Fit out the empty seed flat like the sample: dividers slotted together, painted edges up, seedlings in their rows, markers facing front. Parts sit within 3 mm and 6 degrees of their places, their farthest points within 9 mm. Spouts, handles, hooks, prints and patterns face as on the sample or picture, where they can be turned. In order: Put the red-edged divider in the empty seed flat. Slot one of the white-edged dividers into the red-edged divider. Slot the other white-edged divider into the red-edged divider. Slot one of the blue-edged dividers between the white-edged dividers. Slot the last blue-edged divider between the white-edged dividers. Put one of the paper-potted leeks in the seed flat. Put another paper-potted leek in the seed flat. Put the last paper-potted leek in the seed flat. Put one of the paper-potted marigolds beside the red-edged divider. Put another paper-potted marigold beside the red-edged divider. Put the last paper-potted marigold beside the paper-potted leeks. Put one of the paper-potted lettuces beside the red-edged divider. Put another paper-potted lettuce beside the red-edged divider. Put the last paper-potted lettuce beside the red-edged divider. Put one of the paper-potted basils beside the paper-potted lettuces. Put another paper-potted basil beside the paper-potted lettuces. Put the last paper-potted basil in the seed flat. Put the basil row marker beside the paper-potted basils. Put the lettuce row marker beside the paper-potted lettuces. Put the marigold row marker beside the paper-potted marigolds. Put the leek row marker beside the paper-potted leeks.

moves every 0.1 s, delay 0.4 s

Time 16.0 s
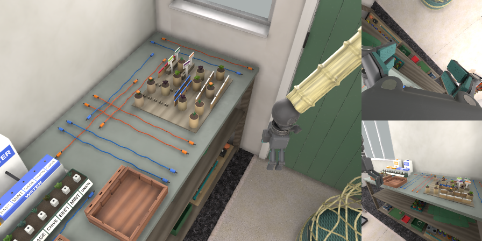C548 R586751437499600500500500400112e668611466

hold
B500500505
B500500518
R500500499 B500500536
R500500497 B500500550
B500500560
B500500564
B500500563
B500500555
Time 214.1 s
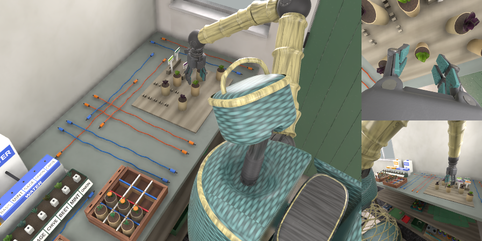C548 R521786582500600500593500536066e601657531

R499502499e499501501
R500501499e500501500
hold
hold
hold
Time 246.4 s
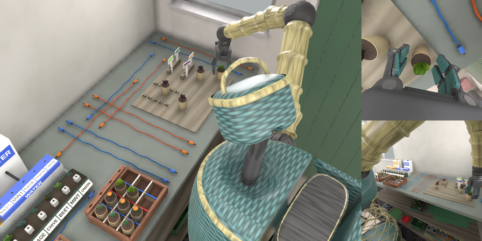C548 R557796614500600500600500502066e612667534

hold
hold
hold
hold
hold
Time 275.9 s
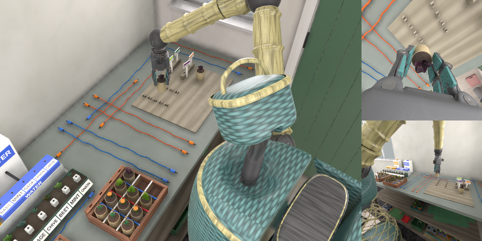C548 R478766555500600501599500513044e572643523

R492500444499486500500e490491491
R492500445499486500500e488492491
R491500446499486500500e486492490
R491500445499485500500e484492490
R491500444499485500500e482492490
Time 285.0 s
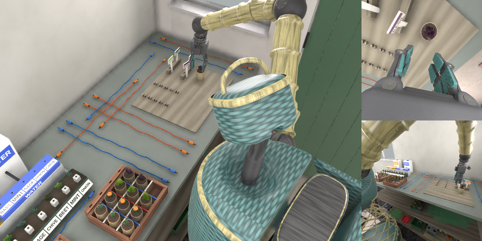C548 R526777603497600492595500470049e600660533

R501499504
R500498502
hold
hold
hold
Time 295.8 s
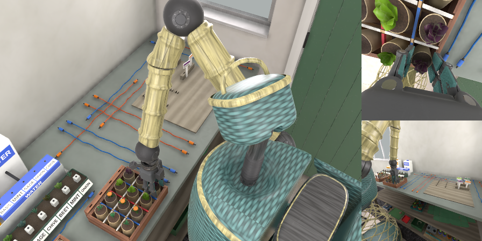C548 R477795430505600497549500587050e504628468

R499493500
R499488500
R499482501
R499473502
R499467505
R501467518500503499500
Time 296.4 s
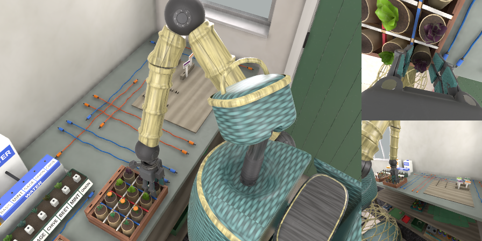C548 R476793430505600497549500587050e507627470

R504471535500505499500
R508481547500509500500
R510489551501513500500
R510495552501515499500
R509498553502516499500
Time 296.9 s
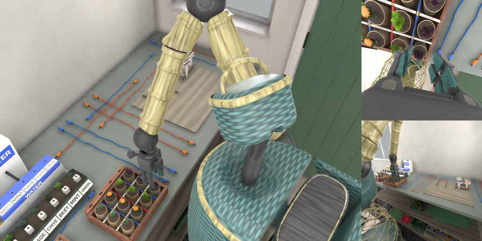C548 R476777435506600497552500586050e529622485

R510500554502517499500
R511500554502517499500
R510500554502517499500
R510501554502517499500
R510501555502517500500
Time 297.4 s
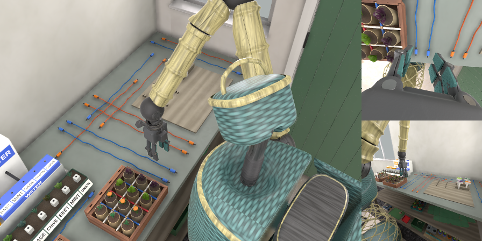C548 R481773464505600496572499570050e550623499

R511500554502517500500
R511500554502517499500
R510501554502517499500
R509501555502517499500
R510500555502517499500
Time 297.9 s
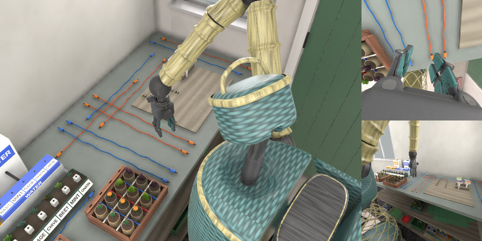C548 R487773494504600495590498543050e565626507

R510500554502517499500
R510500554503517499500
R510500554503517499500
R510500555502517499500
R511501554502517499500
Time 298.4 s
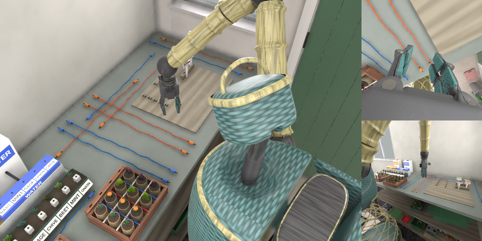C548 R492773524504600495599497512050e574631512

R511501555502518499500e503512511
R510500554502517500500
R510500554502517500500
R510500554502517499500
R510500554502517499500
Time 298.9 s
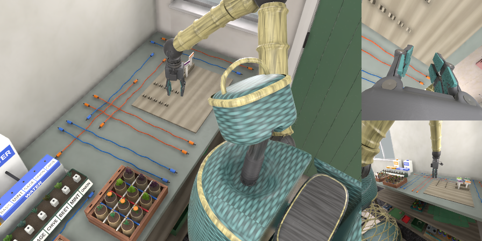C548 R497773554504600496598495480050e576637518

R510500553502516499500
R510500553502516500500
R509500551502514500500
R509500547502510499500
R507499540501506499500
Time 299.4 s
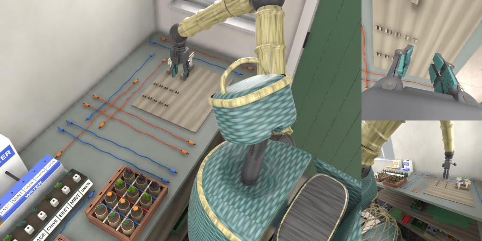C548 R503773584503600496586495449050e575645525

R505499531501503500500
R504499521
R503500512501501500500
R500499505
R499499502
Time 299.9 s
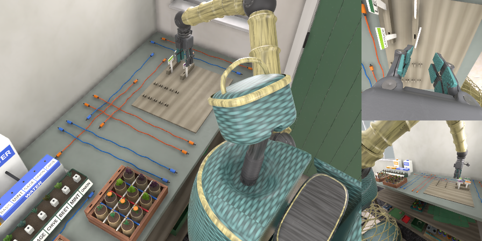C548 R507773609503600496574495433050e571656532

hold
hold
hold
R500499499
hold
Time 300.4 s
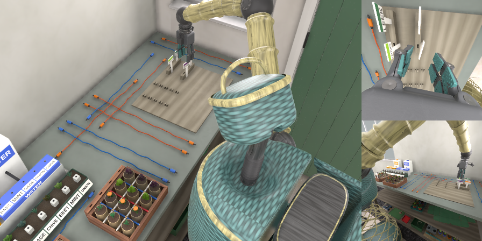C548 R508773615503600497573496432050e570658533

R500499499
hold
R500499499
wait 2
R499502499500499500478
R499507500
R499514500
R499520499
R500523499
R500522499
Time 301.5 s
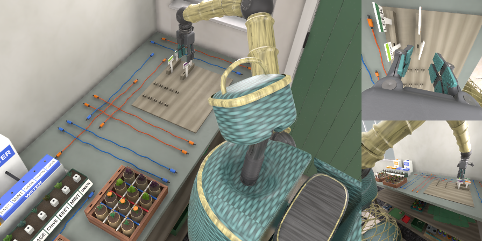C548 R508774615503600497574496433038e570658533

R500515499
R500508498
R500503498
R500501499
hold
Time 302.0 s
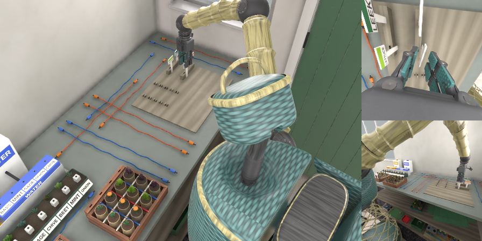C548 R508785615503600497574496433028e568664536

hold
hold
R500498499501499500472
hold
R500499499500500500500
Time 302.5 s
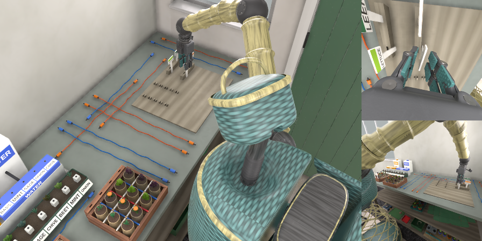C548 R508787615503600497574496433028e568664536

hold
hold
hold
hold
hold
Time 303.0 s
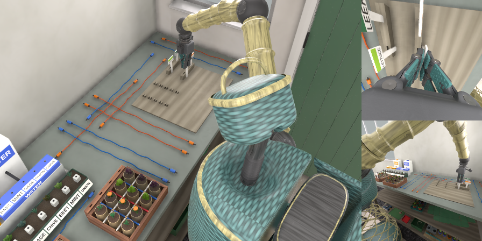C548 R508787614503600498574496433003e568664536

R499496500
R499491500
R500486499
R500484498
R500482499
R499479499
R498473495
R496466489
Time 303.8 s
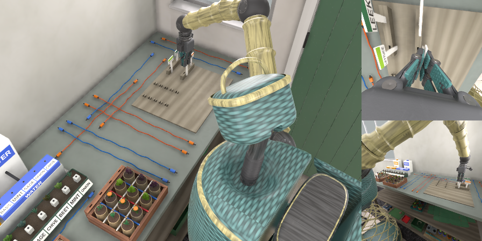C548 R508782614503600498574497433003e569661535

R490463478500499500500e508475485
R485465466
R481474457500498500500
R478483451
R477491449499498500500
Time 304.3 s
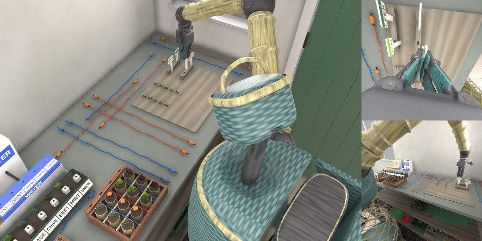C548 R506766609502600498575497434003e572652529

R477496448499498500500
R477499448500498500500
R477500449500498501500
R477500448499498501500
R477500448499498501500
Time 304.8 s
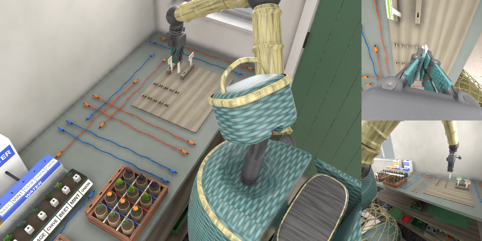C548 R495758583502600499577497436003e570636518

R477500449500497500500
R477499449500497500500
R476499448
R477500448499498501500
R477500449
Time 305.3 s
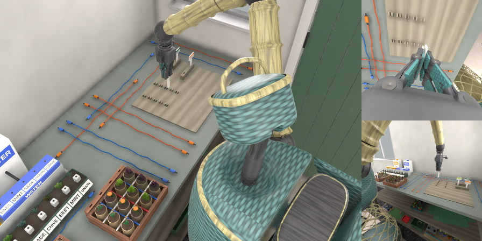C548 R483758555502600500580498440003e563627506

R478500449500498501500
R477499449500498501500
R477499449499498500500
R477500449499497500500
R477500449
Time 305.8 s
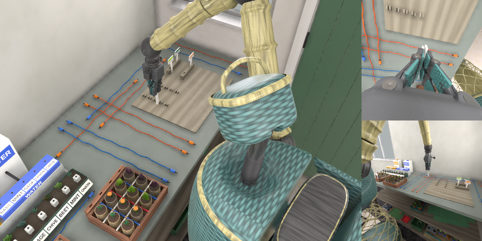C548 R471758526501600500582499443003e552619494

R477499449500498501500
R477499449500498501500
R477500449500498501500
R477500449499498501500
R477500449499498501500
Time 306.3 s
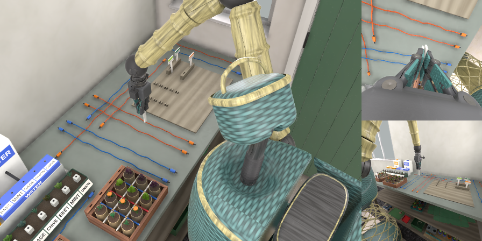C548 R459758497501600500584500446003e540614480

R477499450500498500500
R477499451500498500500
R479500455
R483500462499499501500
R487500471
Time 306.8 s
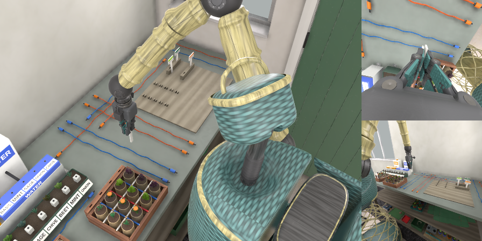C548 R447758469500600501586500450003e527612464

R491500482
R495500490
R497499495
hold
hold
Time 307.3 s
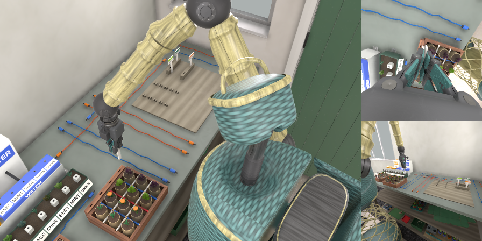C548 R439759450500600501587501451003e520612454

R500500500
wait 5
R500501501
hold
hold
hold
R498502499
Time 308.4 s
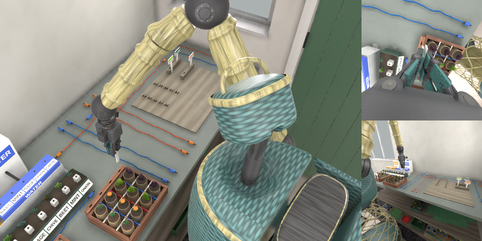C548 R438758448499600500587501451003e519612454

R496507499500500499500
R496516499
R497524499
R499527499
R500525499
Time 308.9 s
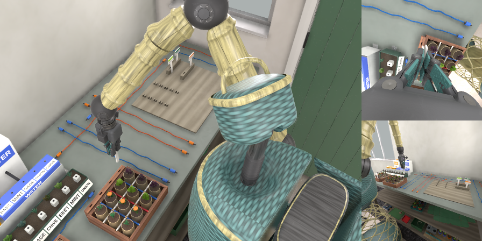C548 R438760449500600500587500451003e518613454

R501519499
R501510500
R501505500
hold
hold
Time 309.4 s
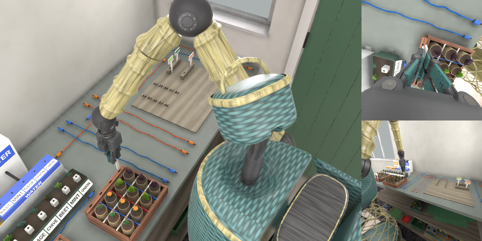C548 R437773448501600500587500451003e508619454

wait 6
R500501500
R500502500500501500500
R500504500
R500505499
R500505499
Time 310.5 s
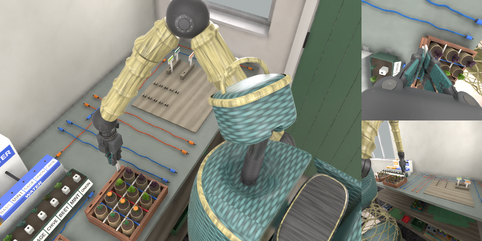C548 R437774448500600500587500451003e507620453

R500505500
R500506500
R500506500
R500505500
R500505499
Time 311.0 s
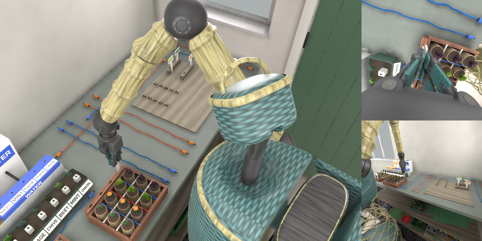C548 R437777448501600501587500450003e505621453

R500506499
R500506500
R500505500
R500505500
R500504499
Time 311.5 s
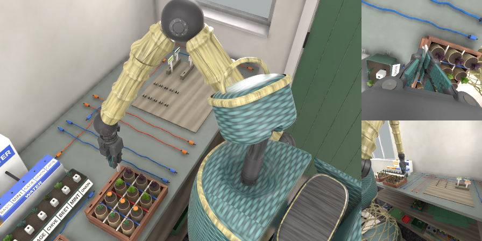C548 R437780448500600500587500450003e503623453

R500500500
hold
hold
hold
hold
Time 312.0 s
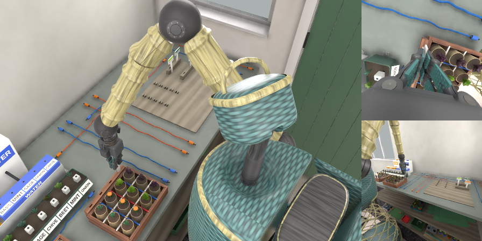C548 R437781448500600501587500450003e502623453

hold
R500500500500500500522
hold
hold
hold
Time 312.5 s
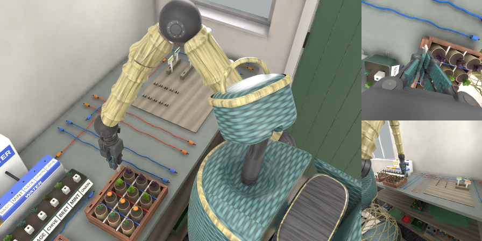C548 R437781448500600500587500450003e502623453

hold
hold
R500499499
R500495499
R500490500
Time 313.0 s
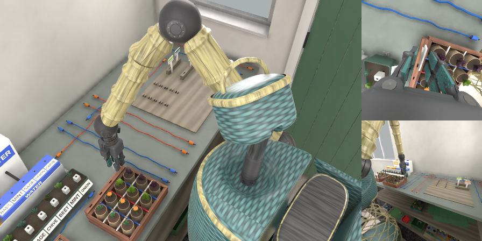C548 R437781449500600500587500450028e502624453

R500486500
R500484502
R502485508
R505488518
R510493532
R513498543
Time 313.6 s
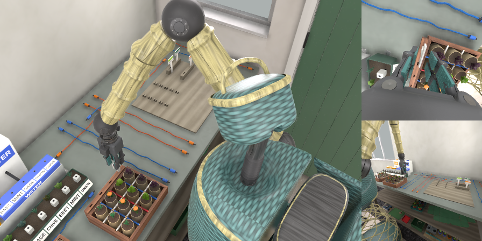C548 R437777448500600500587500450028e506621454

R515500550500500499500
R515500552
R516499553500500499500
R516499553
R516500553
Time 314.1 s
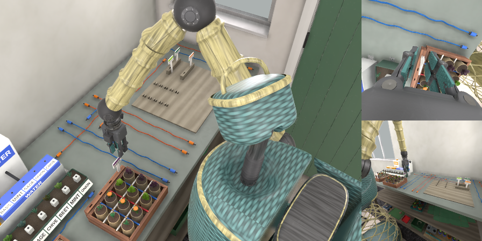C548 R441772465500600500587500450028e515620466

R516501553500500499500
R515500552
R515499552
R515499552
R516500553500500499500
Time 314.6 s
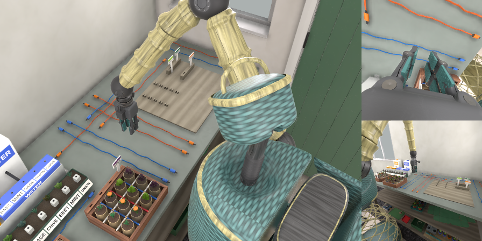C548 R449772495502600499587498451028e526624486

R516501553
R515500553
R515499552501499499500
R515499551
R515500552500500499500
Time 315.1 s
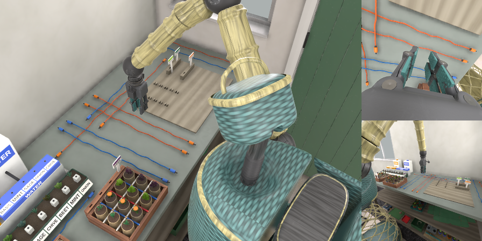C548 R458772524503600498587497451028e538630502

R515500553
R515500553
R516500553500500499500
R516499553
R515500552
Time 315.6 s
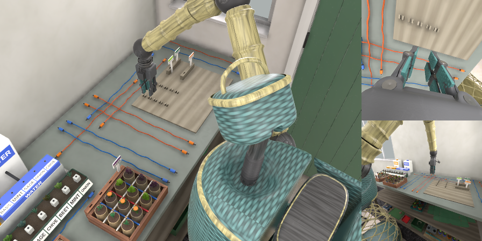C548 R466772554504600498587495451028e547639515

R515500552501500499500
R515500552
R514499552
R515500552500500499500
R515500550
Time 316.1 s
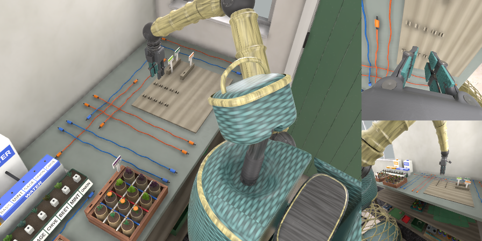C548 R474772584505600497587494451028e552651526

R513500545
R510499537
R507499528
R504499517
R502499509
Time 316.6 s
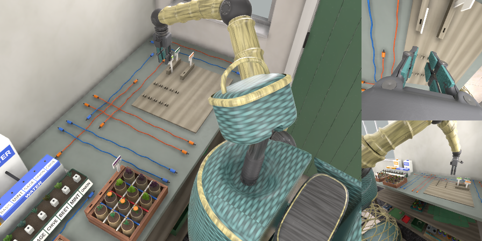C548 R482772612507600496587492451028e551666535

R501499504
hold
R500499500
hold
hold
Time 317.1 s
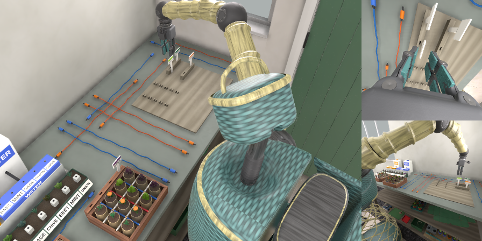C548 R485772624507600496587492451028e550672537

hold
hold
hold
R499498498
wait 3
R500503499
R501508498
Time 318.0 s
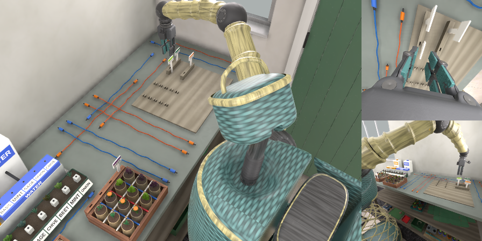C548 R485772624506600497587493451028e550672537

R501516498
R501522497
R502526497
R502524498
R501517499
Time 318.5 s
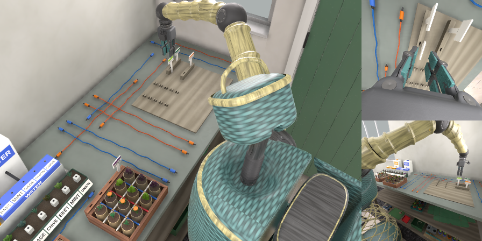C548 R485775624507600497587493451028e550673538

R500509499
R500504498
hold
hold
hold
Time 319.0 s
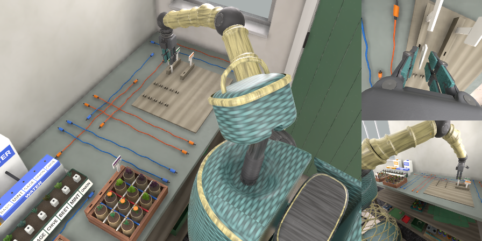C548 R486787624507600497587493451028e549678539

hold
R500499500500500500472
hold
hold
hold
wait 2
